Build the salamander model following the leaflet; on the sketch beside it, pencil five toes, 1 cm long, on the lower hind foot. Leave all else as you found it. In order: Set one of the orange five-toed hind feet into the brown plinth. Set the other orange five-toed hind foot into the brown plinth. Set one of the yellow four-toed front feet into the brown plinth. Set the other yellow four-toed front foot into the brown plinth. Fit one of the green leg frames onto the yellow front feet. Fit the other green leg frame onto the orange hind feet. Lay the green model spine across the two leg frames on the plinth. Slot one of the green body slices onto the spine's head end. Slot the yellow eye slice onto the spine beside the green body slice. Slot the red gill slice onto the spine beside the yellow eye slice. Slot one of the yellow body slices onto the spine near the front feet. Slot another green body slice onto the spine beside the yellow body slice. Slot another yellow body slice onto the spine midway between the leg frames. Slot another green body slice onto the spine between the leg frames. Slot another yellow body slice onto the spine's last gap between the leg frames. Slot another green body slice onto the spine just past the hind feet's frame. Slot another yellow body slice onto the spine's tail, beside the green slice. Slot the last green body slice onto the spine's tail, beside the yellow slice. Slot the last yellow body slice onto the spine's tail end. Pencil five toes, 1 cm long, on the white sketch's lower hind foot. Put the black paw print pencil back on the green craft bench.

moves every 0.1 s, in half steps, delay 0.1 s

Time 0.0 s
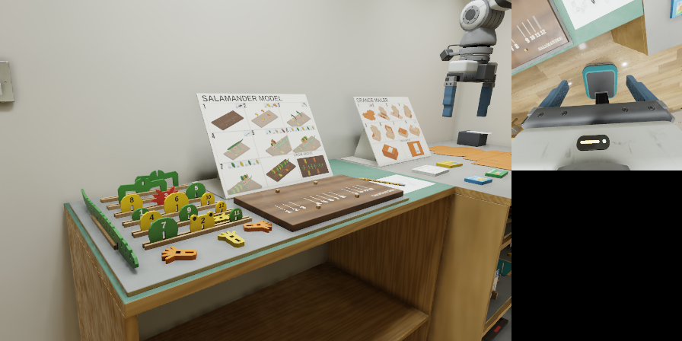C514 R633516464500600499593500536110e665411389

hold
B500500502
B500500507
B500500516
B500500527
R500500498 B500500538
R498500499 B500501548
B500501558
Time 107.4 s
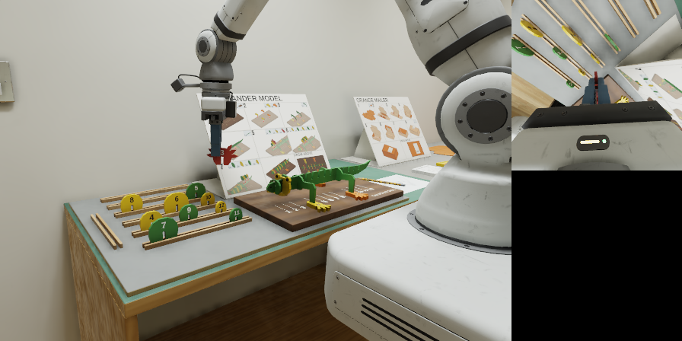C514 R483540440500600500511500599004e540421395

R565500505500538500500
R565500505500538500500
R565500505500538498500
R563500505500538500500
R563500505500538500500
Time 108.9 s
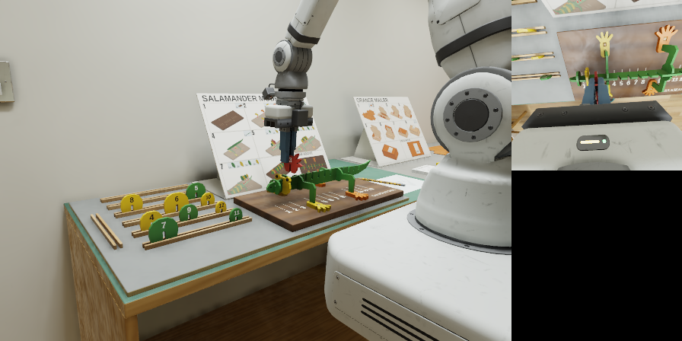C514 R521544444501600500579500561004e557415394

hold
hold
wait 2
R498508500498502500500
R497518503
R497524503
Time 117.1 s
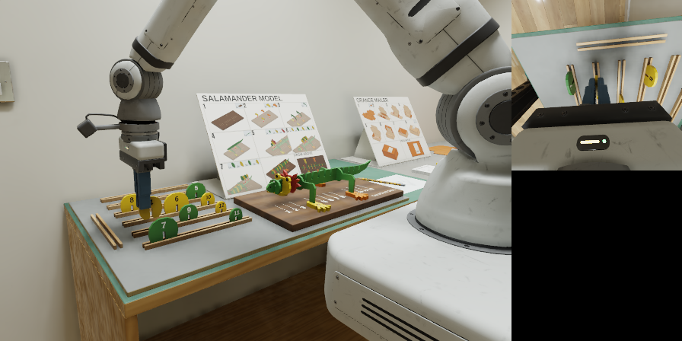C514 R449553401499600500439499579004e516432381

R524398513500512498500
R543428526500524500500
R562464536498532500500
R570488543498538500500
R572496544500540498500
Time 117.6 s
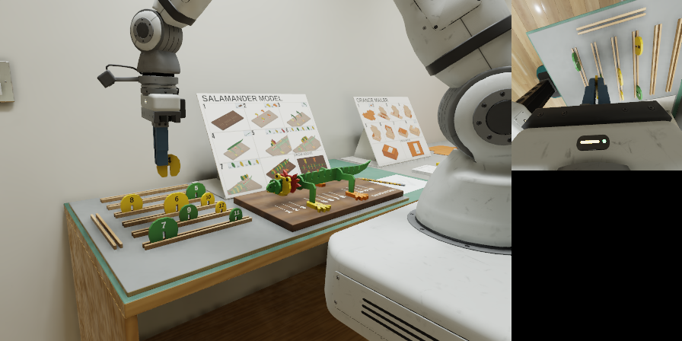C514 R461537409499600499458500591004e531422382

R572500542501540498500
R572500542501538498500
R572500542500538500500
R572500542500538500500
R570500543500540500500
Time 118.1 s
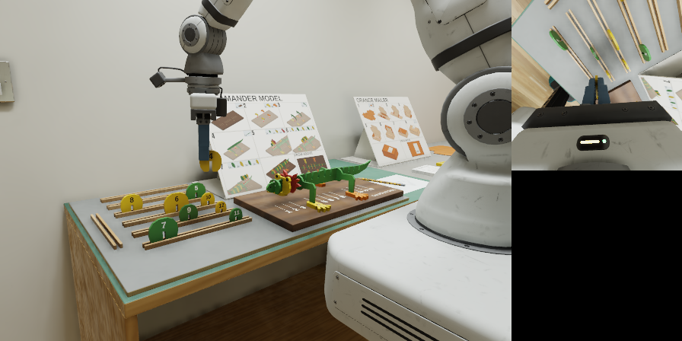C514 R480538420499600500493500600004e541417385

R570500543500540498500
R572500544500538498500
R572500544502538500500
R572498542502540500500
R572498542500540500500
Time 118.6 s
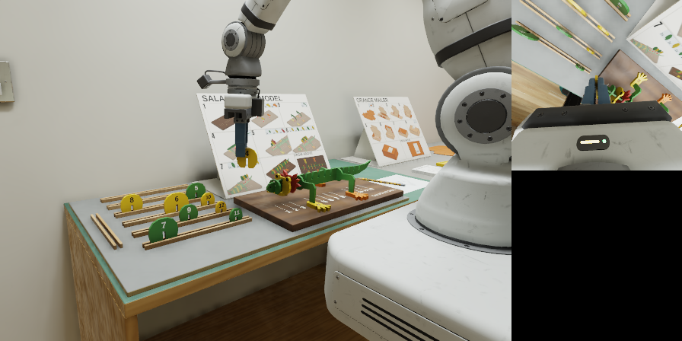C514 R498537432500600500528500596004e550415387

R570500543500538500500
R570500543500538498500
R572500542500538498500
R572500544502540500500
R572500544502540500500
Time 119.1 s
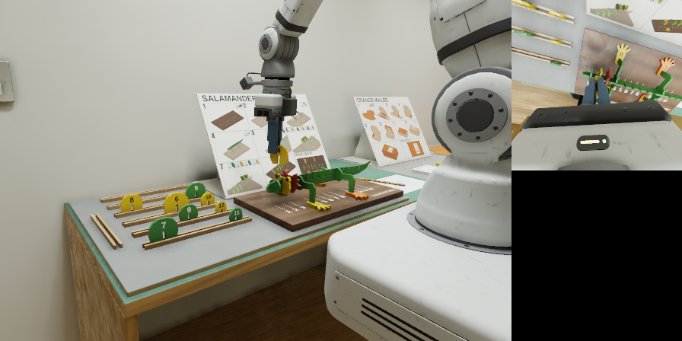C514 R517537443499600500560501580004e558413390

R570500541500538498500
R560508535500532498500
R548516529500526500500
R531524517500516500500
R514524509502508500500
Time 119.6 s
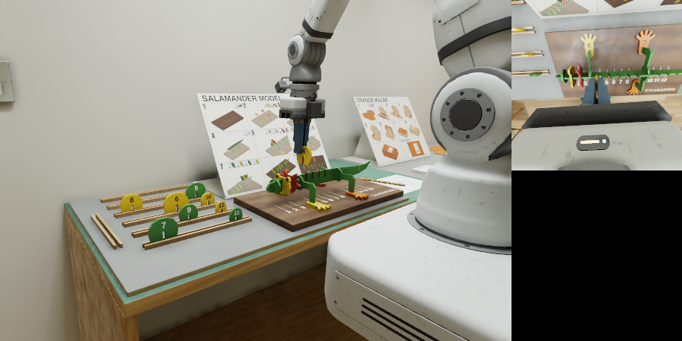C514 R531540452499600499579501562004e562414395

R505520503
R500514500
hold
hold
hold
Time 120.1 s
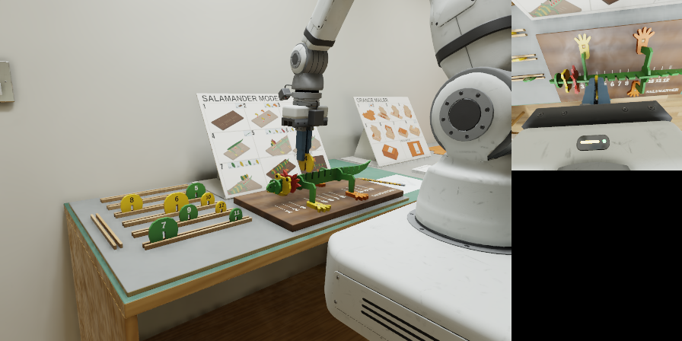C514 R531544452500600500579500561004e561415397

R500500500
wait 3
R500508500498502499500
R500518500
R498524500
R500526500
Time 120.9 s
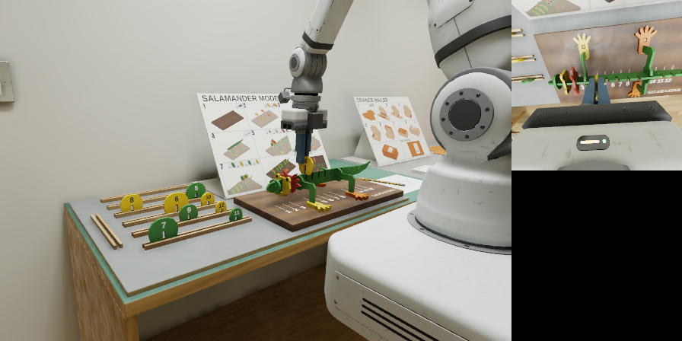C514 R531547452500600499580500560004e560416400

R500524498
R500526500
R500524500
R500522500
R500518500
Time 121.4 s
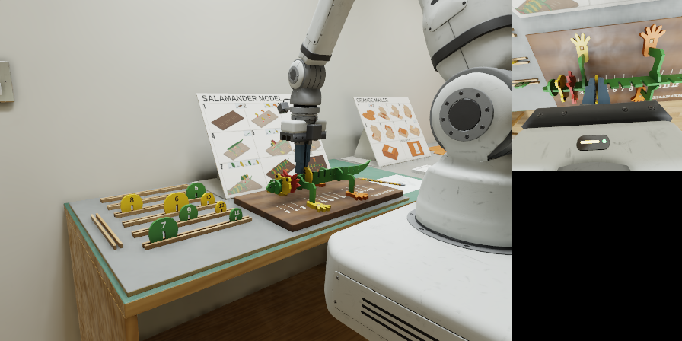C514 R531553452500600499580500560004e557419404

R500514500
hold
hold
hold
R500500500500500500510
hold
